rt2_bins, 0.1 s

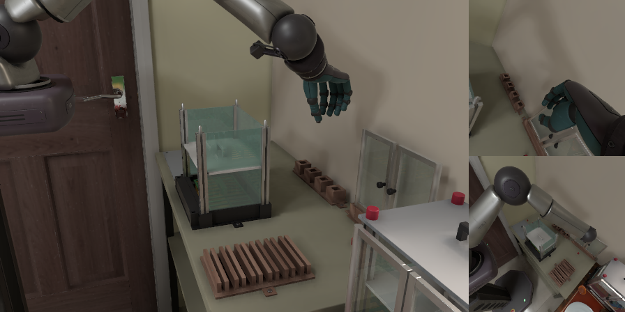R 679 -176 282, 21 15 -97, 79 56 26, 18, tips 15 31 124, 21 63 125, 4 63 125, -13 64 122, -28 66 110. Base. Camera 245 -941 506, 27 90 -35, 96 -29 -1

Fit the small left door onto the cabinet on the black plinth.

0 137 124 127 130 126 114 207 128 128 128 128 128 128 128 128 128 128 128 128 128 128 128 128 128 128
